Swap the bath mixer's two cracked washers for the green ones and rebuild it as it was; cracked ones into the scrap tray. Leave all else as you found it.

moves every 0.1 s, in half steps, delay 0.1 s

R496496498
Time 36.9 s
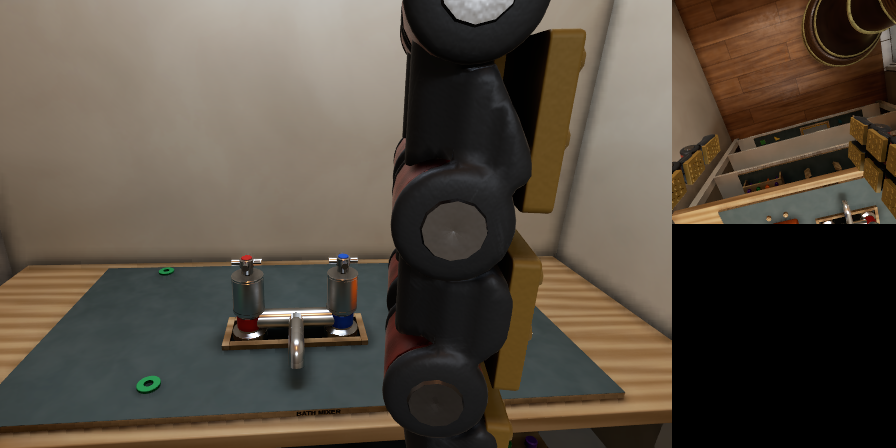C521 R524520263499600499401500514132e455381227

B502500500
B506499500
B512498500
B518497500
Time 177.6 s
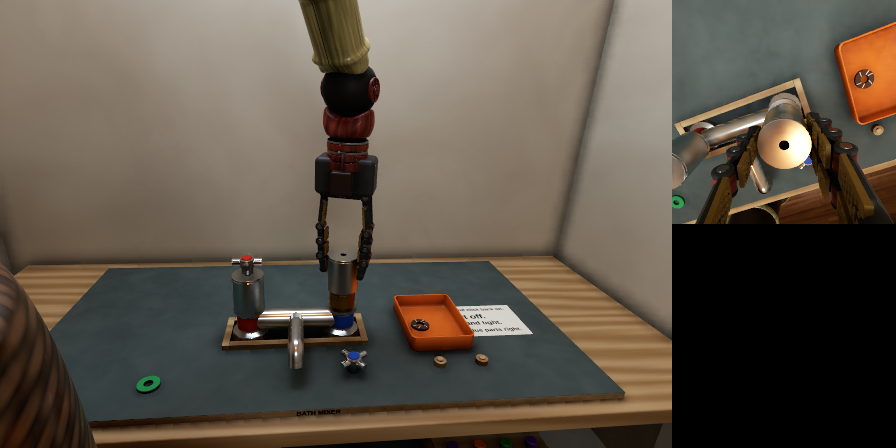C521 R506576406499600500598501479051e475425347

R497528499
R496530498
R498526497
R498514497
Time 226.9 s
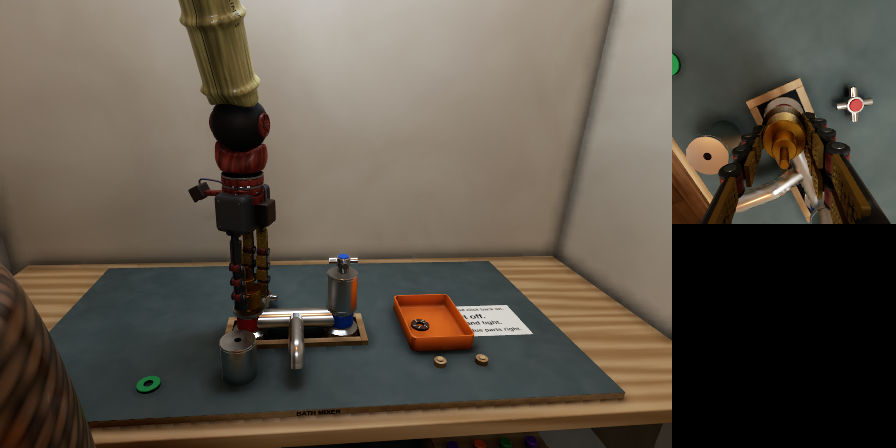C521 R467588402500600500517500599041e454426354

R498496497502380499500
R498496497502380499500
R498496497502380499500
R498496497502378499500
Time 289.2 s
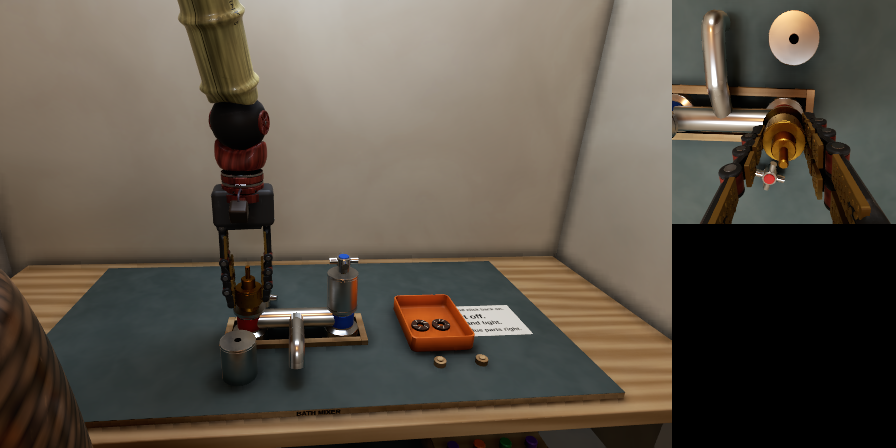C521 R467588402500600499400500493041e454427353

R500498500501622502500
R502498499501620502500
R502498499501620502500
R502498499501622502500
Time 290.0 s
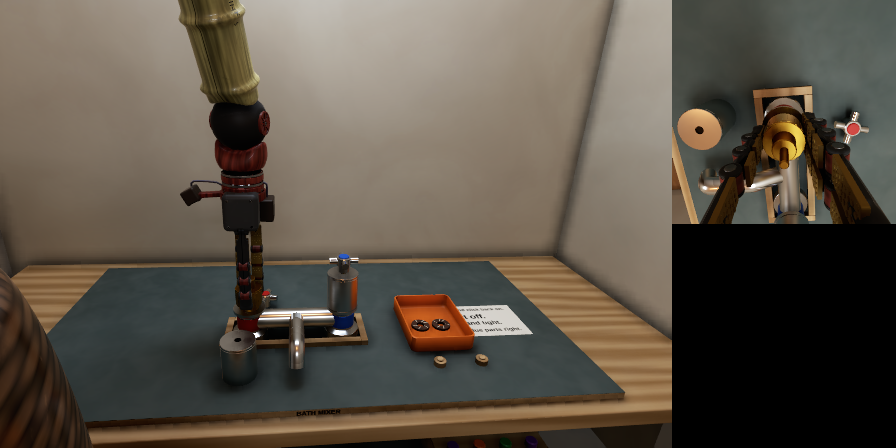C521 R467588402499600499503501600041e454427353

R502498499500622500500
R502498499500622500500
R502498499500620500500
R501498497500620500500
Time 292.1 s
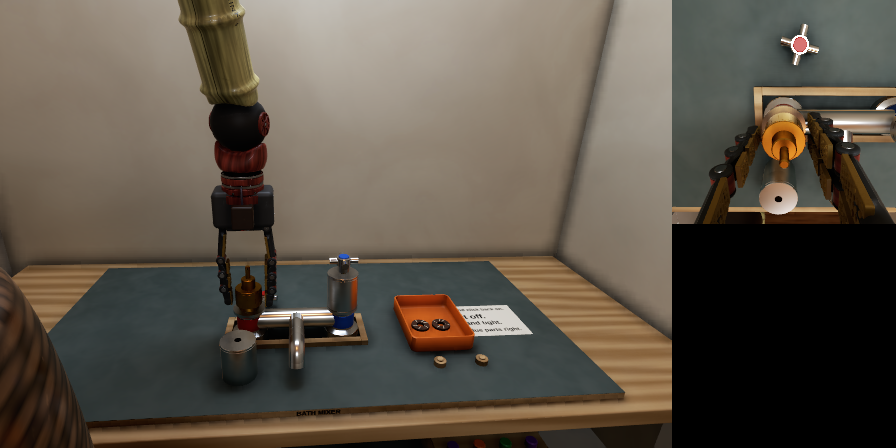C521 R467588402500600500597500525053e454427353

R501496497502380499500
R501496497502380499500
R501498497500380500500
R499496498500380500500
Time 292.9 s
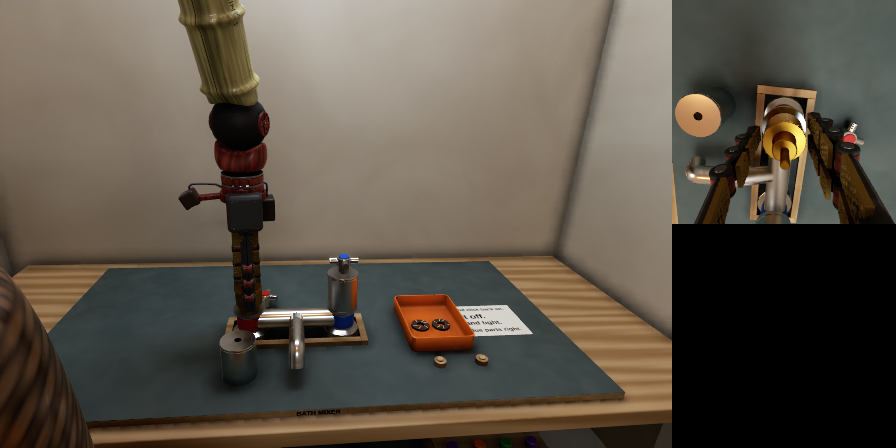C521 R467588402500600500466500594053e454426353

R502496499502380499500
R501496497499380498500
R499496498499380498500
R499498498500378500500
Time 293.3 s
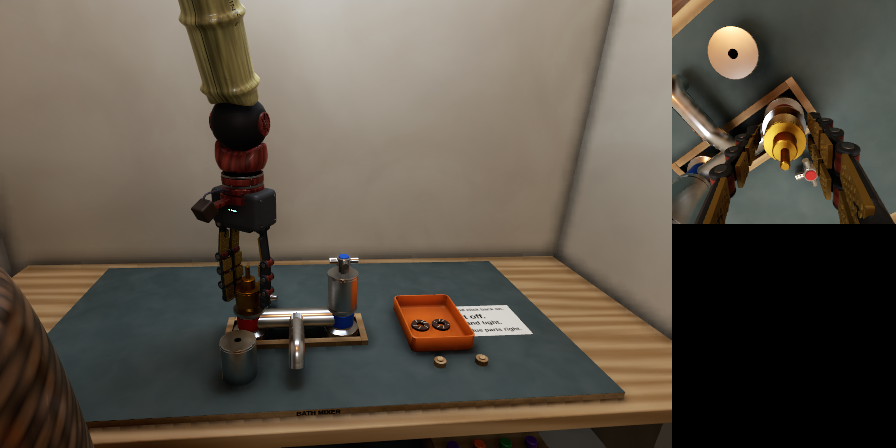C521 R467588402500600500407500538053e454426353

R501498497500378500500
R501496497502380499500
R501496497502380499500
R501496497502380499500
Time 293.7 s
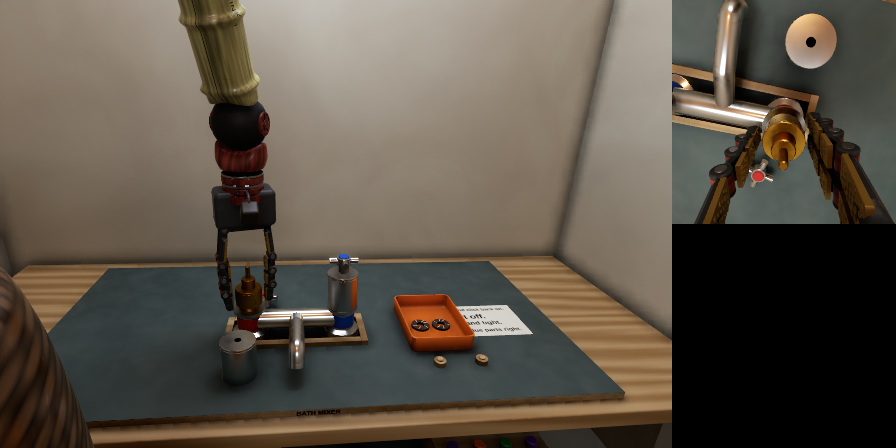C521 R467588402500600500415500447053e454426353

R501496497500380500500
R499496498500380500500
R499496498500380500500
R501498497502378499500
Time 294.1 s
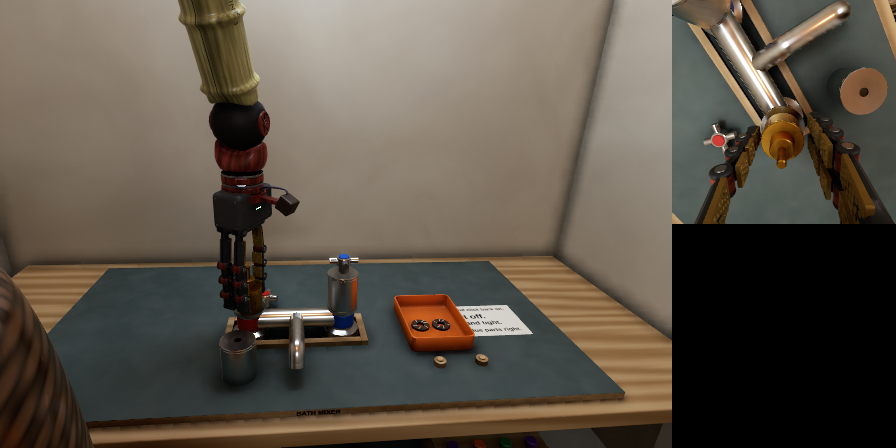C521 R467588402499600500472500404053e454426353

R501498497502378499500
R499496496502380499500
R499496498501380497500
R501496497499388498500
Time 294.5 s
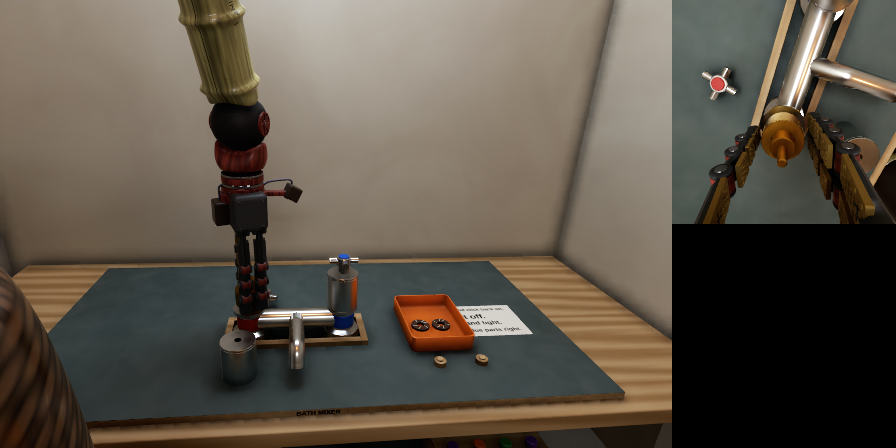C521 R467588402500600500553500415053e454426353

R501498497500426500500
R501496497500468500500
hold
R499496498500500500460
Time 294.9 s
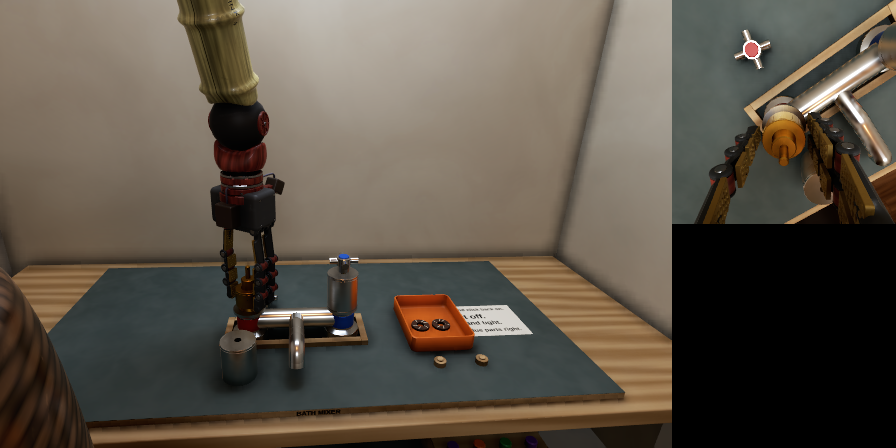C521 R467588402500600500589500455053e454426353

R499498498501502502460
R501498497500502500460
hold
R501496497500500500460
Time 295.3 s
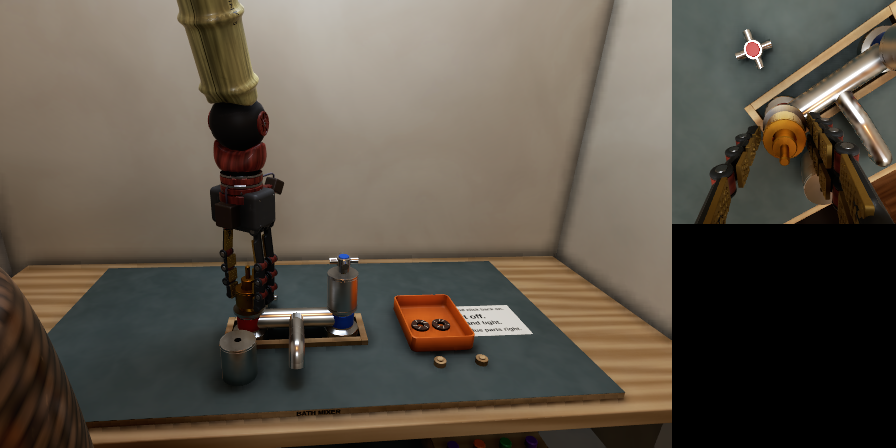C521 R467588402500600500589500454050e454426353

R499496498500500500460
R501496497500500500490
R501496497500500500490
R501496497500500500490
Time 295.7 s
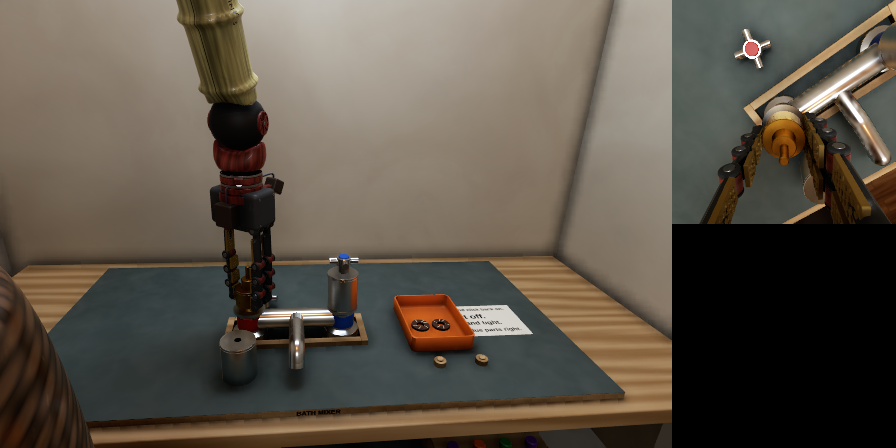C521 R467588402500600500589500454042e454426353

hold
R501496497500508500500
R501496497501546502500
R501498497501590502500
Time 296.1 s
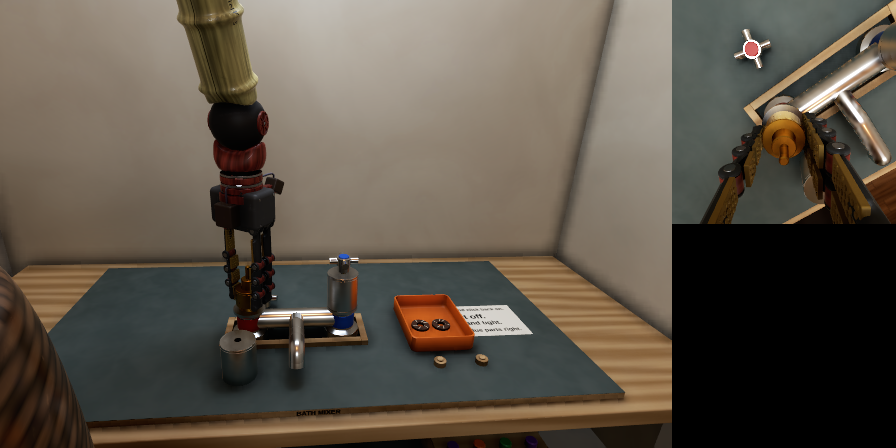C521 R467588402500600500588500453042e454426353

R502498499500614500500
R501498497500620500500
R501496497500620500500
R502496496501622502500
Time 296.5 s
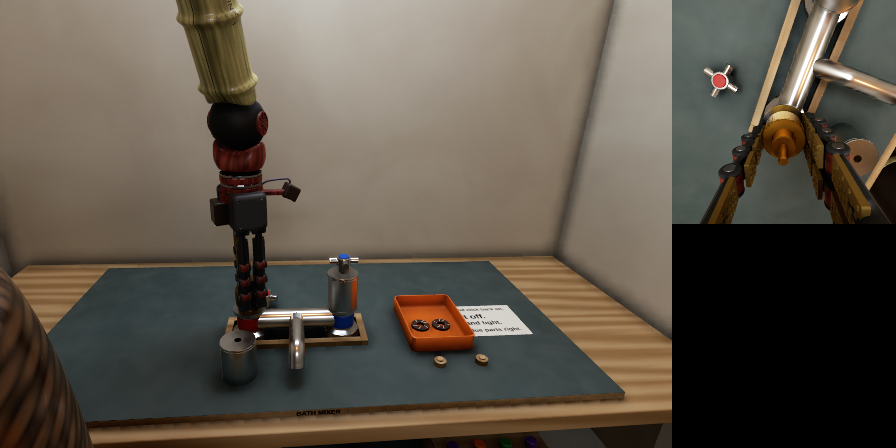C521 R466588402500600500538500407041e454426353

R502498496499622503500
R502498496499620503500
R501498494498620501500
R503498493500620500500
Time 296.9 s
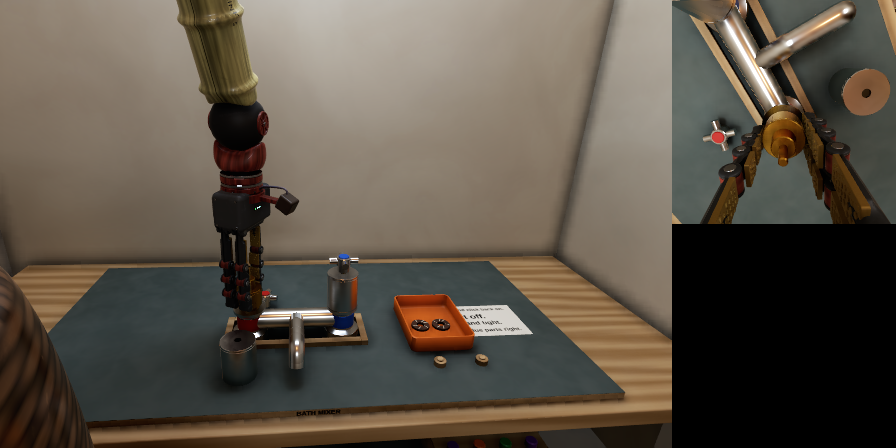C521 R466588402500600500456500410041e454426353

R503498493500622500500
R502498492501622502500
R500498493499620503500
R500498493498620501500
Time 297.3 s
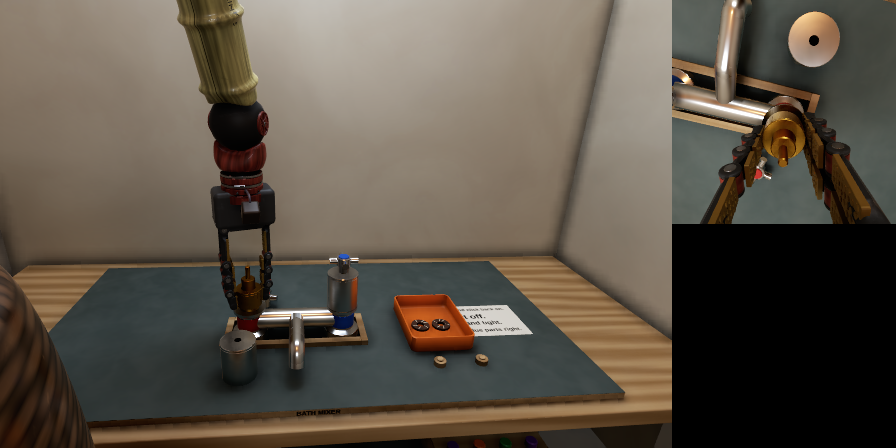C521 R467588402500600501404500473041e454426353

R500498493498620501500
R499498491499622503500
R497498492499622503500
R497498492499620503500
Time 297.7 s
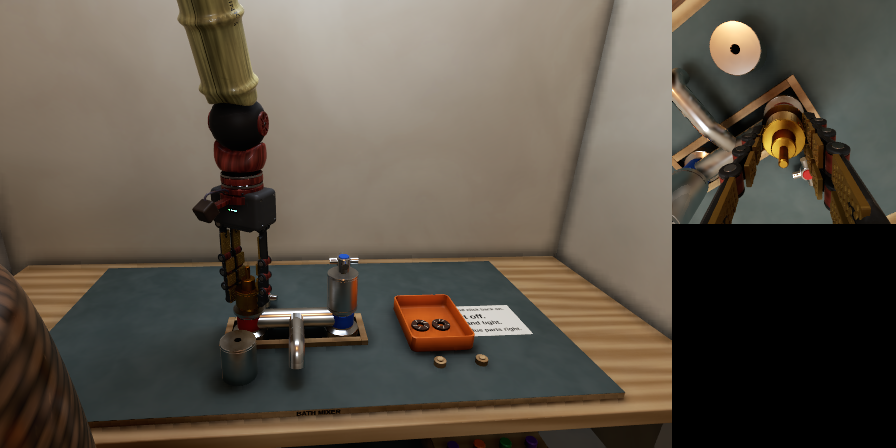C521 R467588402501600501415500553041e454426353

R497498492499620503500
R496498493501620504500
R496498493501622504500
R497498495501622502500
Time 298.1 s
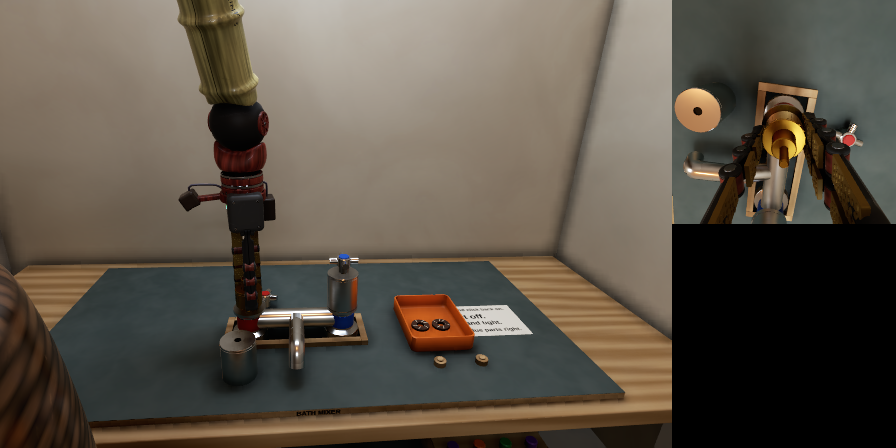C521 R467588402501600500482500598041e454426353

R497496495501620502500
R495496496501620502500
R495496496501620502500
R496496498501622502500
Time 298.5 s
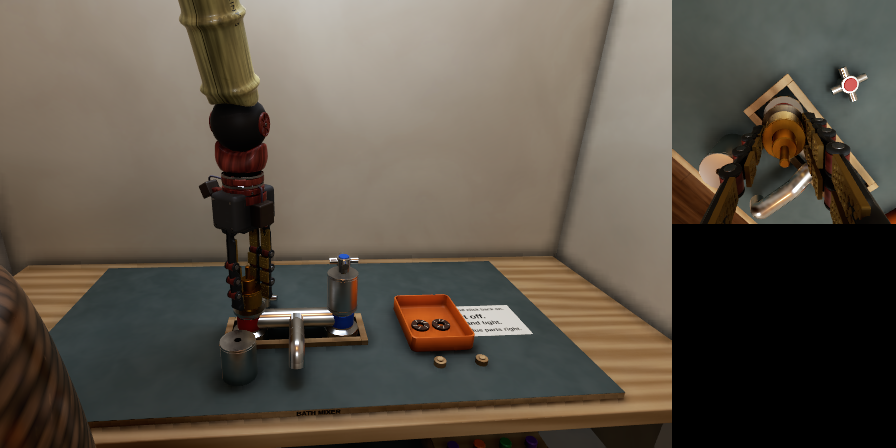C521 R467588402500600500561500579041e454426353

R496496498501622502500
R496496498501614502512
R497496499501574502500
R499496498
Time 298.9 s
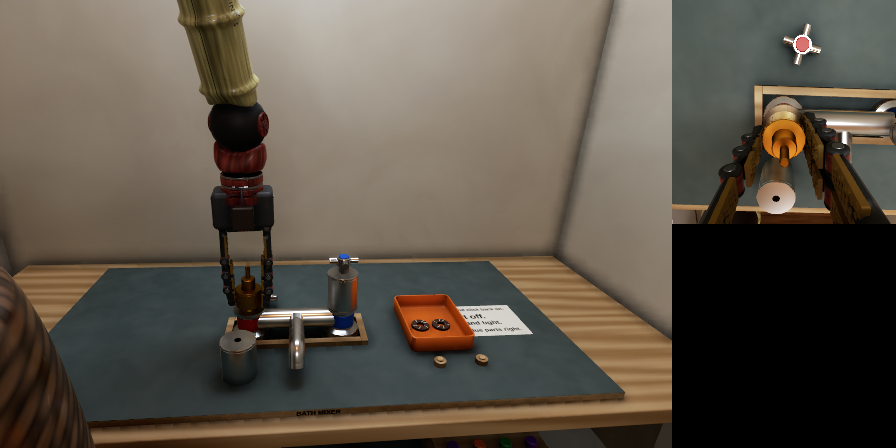C521 R467588402500600500600500508041e454426353

hold
R499496498500500500500
hold
hold
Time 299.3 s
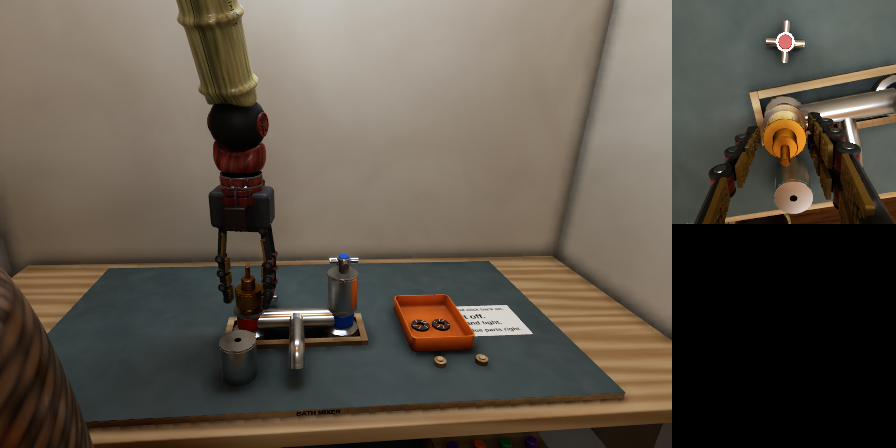C521 R467588401500600500600500495053e454426353

hold
R502498499500454500500
R502498499500406500500
R501496497500380500500
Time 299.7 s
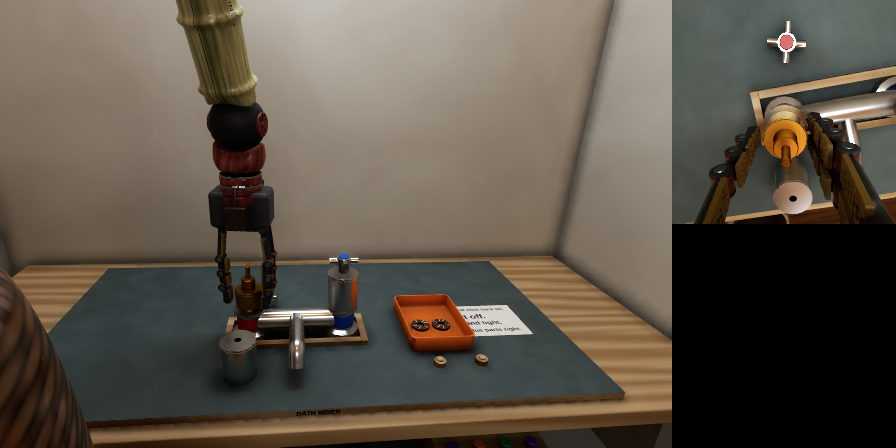C521 R467588402500600500600500504053e454427353

R501496497500380500500
R501496497500380500500
R501498497500380500500
R499498498500378500500
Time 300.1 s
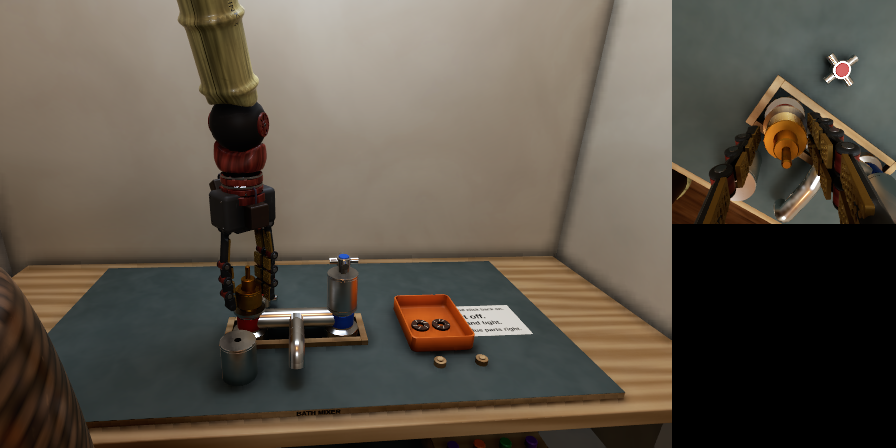C521 R467588402500600500564500577053e454427353

R499498498502378499500
R502496499502380499500
R501496497500380500500
R501496497500380500500
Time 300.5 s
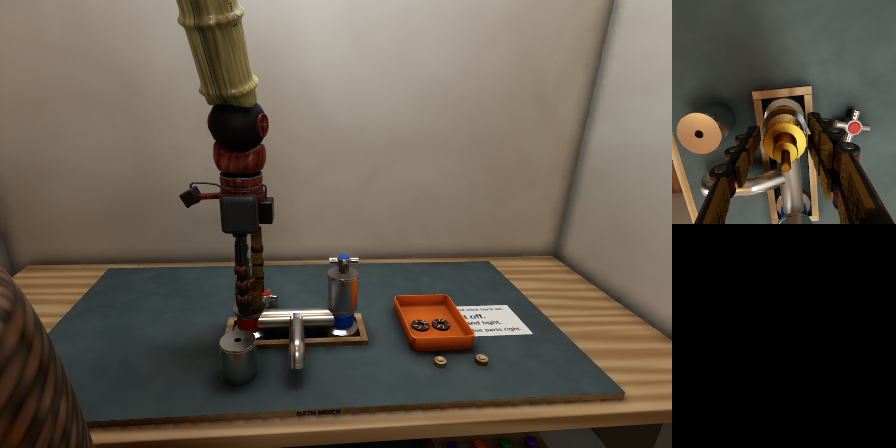C521 R467588402500600500486500599053e454427353

R501498497500378500500
R502496499502380499500
R501496497502380499500
R501496497502380499500
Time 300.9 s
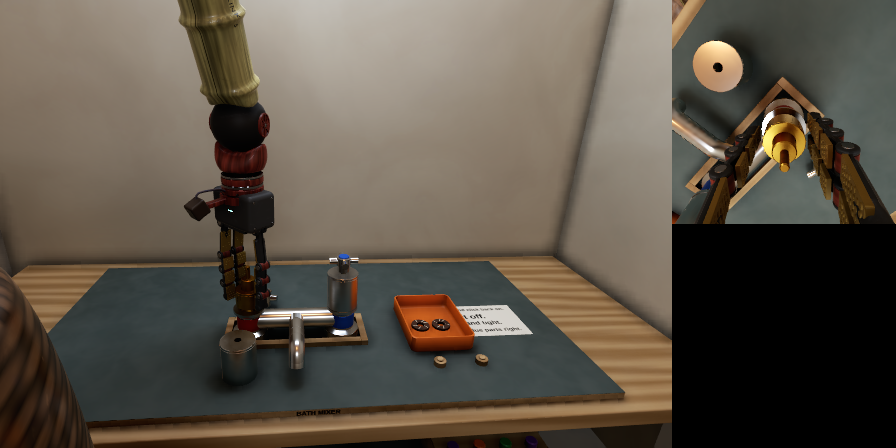C521 R467588402499600500417500556053e454427353

R501498497499378498500
R500498500499378498500
R499498498500380500500
R501496497502380499500
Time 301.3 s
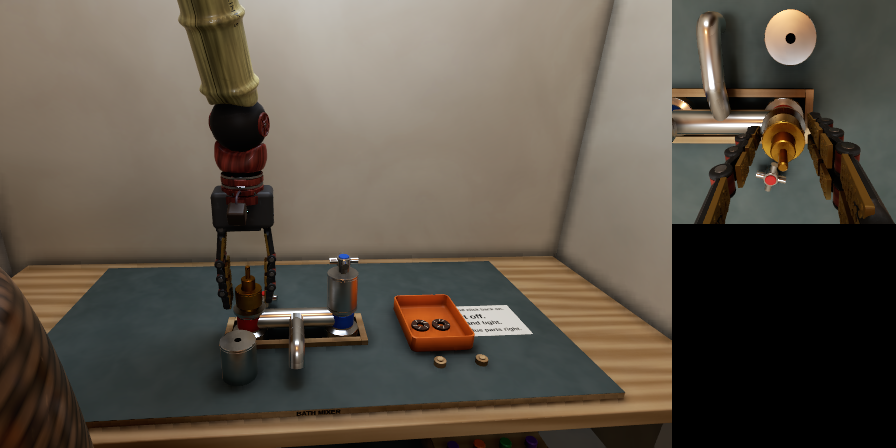C521 R467588402500600500403500475053e454427353

R501496497502380499500
R501496497502380499500
R499498498500380500500
R502498499500378500500
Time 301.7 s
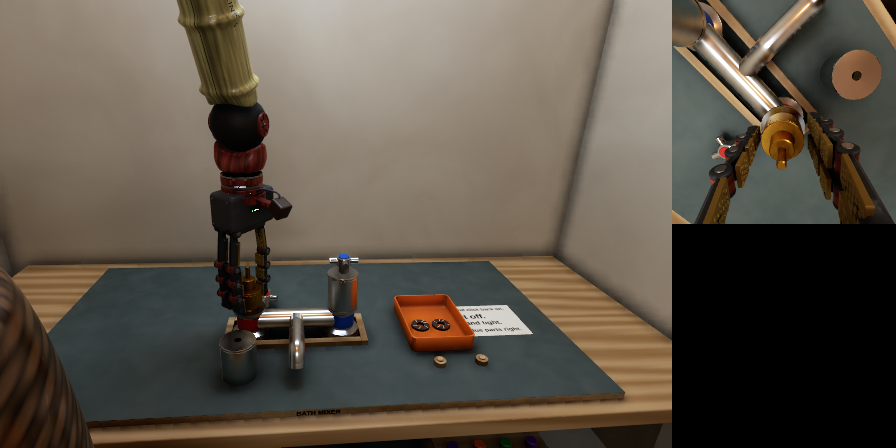C521 R467588402500600500453500412053e454427353

R500498500502378499500
R501496497502380499500
R501496497502380499500
R501496497500380500500
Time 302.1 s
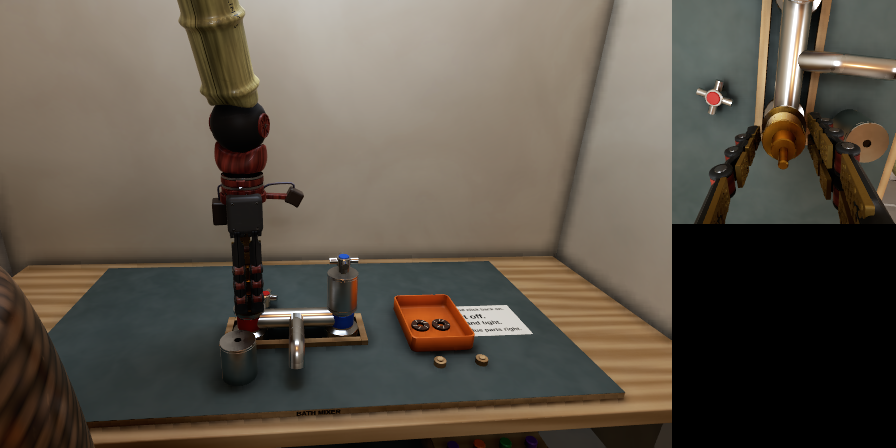C521 R467588402500600500534500406053e454427353

R499496498500386500500
R499496498502426499500
R500496500502470499500
R501498497
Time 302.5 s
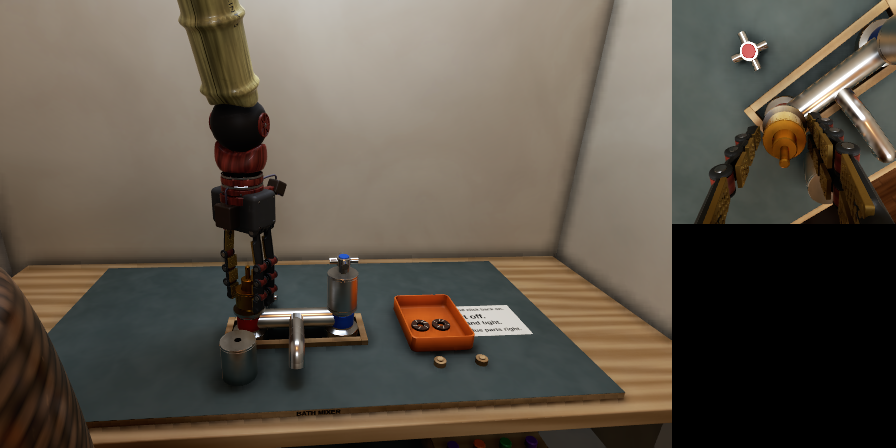C521 R467588402500600500589500454053e454427353

R501498497500500500460
R501498497500500500460
R502496499500500500460
hold
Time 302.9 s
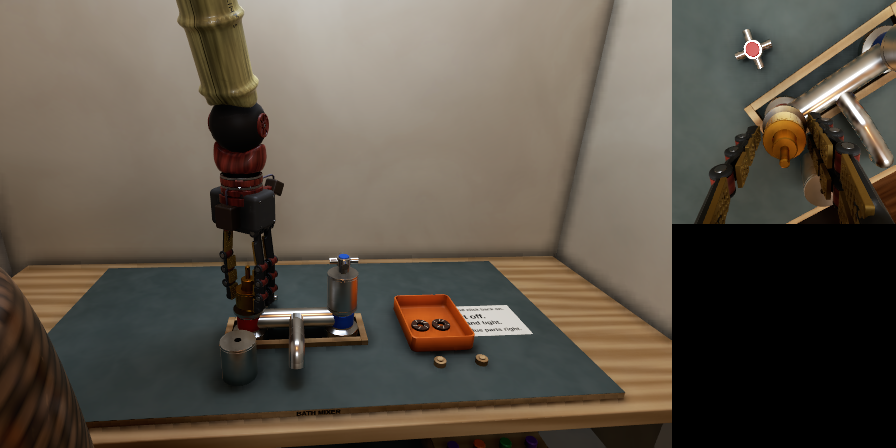C521 R467588402500600500589500455051e454427353

R501496497500500500460
R499496498500500500460
R499496498500500500490
R499496498500500500490
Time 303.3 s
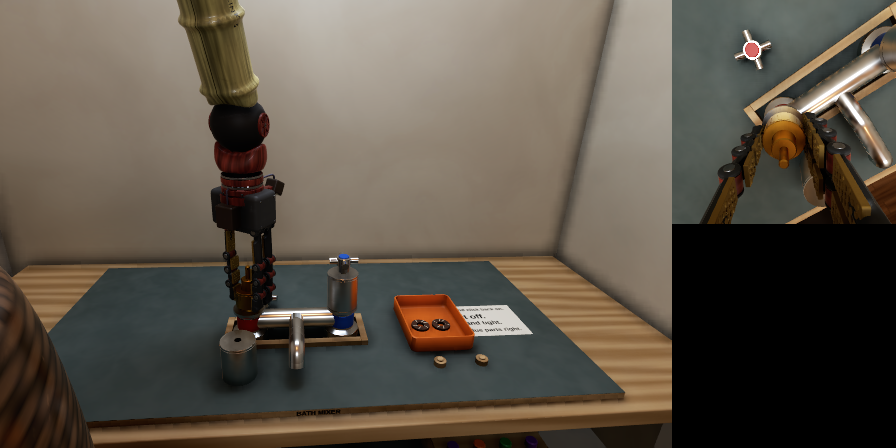C521 R467588402500600500589500455042e454427353

R499496498500500500490
hold
R499496498500508500500
R499496498500546500500
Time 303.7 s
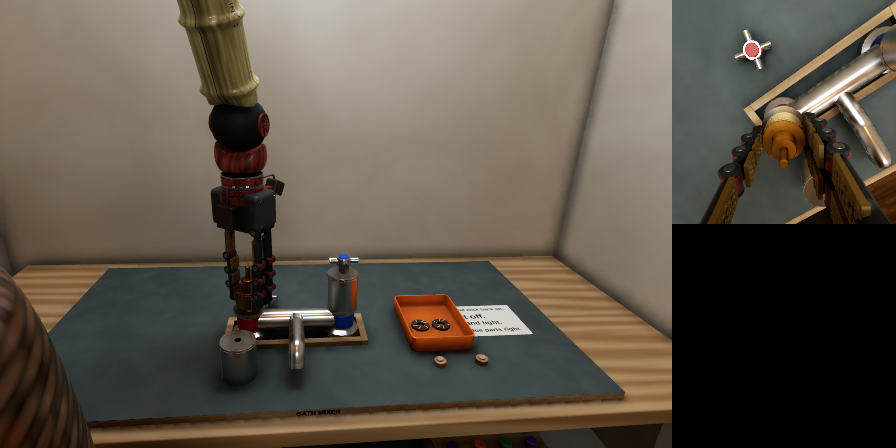C521 R467588402500600500589500455042e454427353

R499498498500590500500
R501498497501616502500
R501498497501620502500
R501498497501620502500
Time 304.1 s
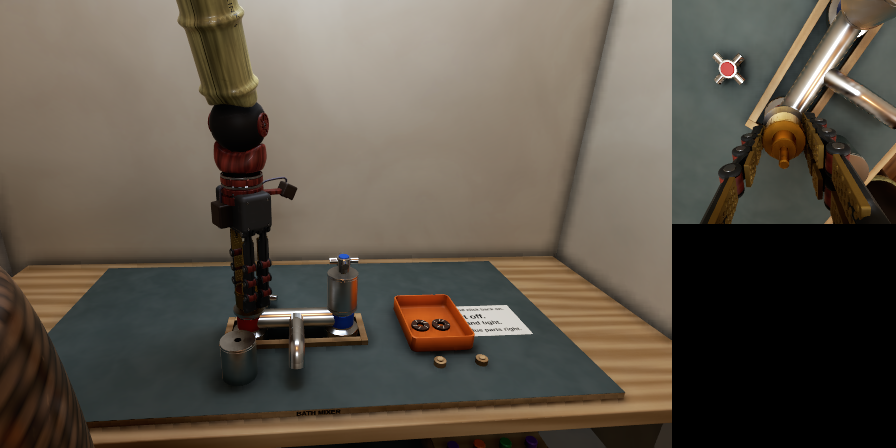C521 R467588402500600500556500417042e454427353

R499498496501620502500
R499498496501622502500
R499498496501622502500
R499498496501622502500
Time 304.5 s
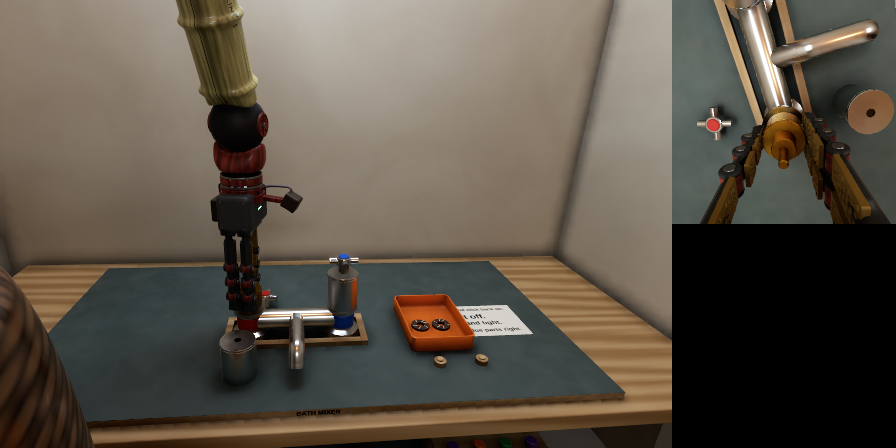C521 R467588402500600500476500403042e454427353

R499498496501620502500
R499498496501620502500
R499498496501622502500
R499498496501622502500
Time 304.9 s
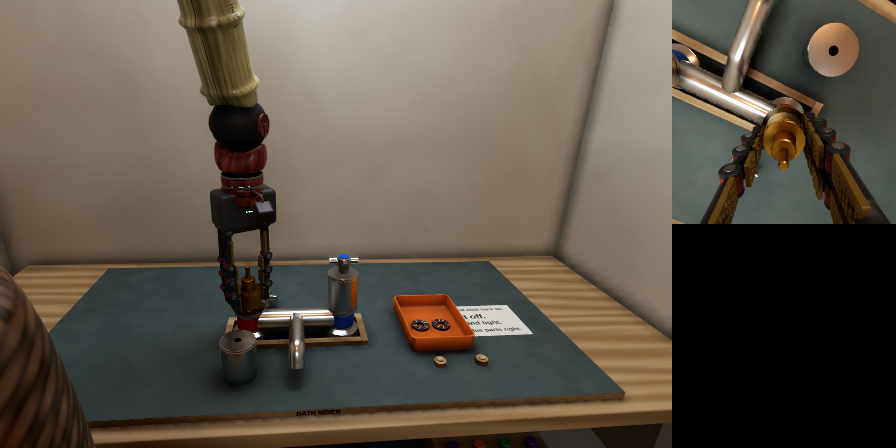C521 R467588402500600500412500453042e454427353

R499498496501620502500
R499498496498620501500
R498498497499622503500
R498498497499622503500
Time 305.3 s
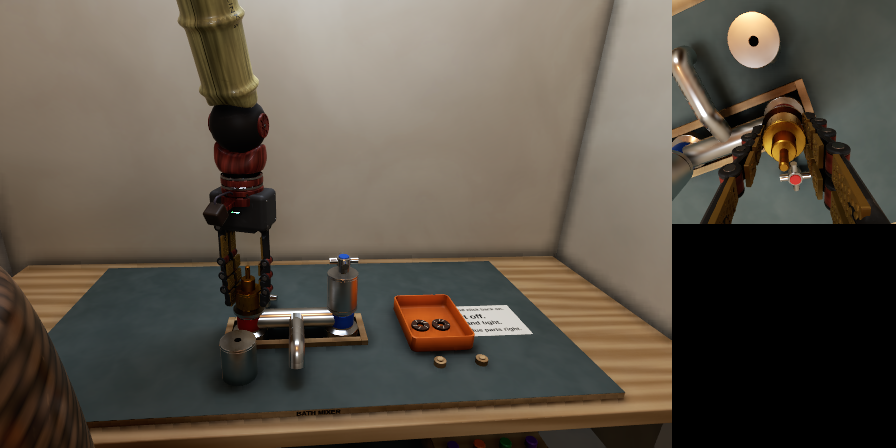C521 R467589402500600500406500534042e454427353

R498498497501620502500
R498498497501620502500
R498498497501622502500
R498498497501622502500
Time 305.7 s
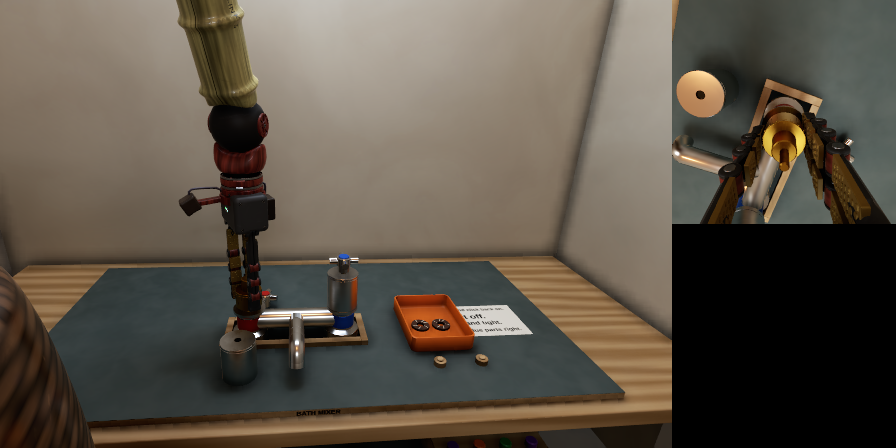C521 R467589402501600500472501596042e454427353

R498498497502620503500
R498498497502620503500
R498498497501622502500
R498498497500622500500
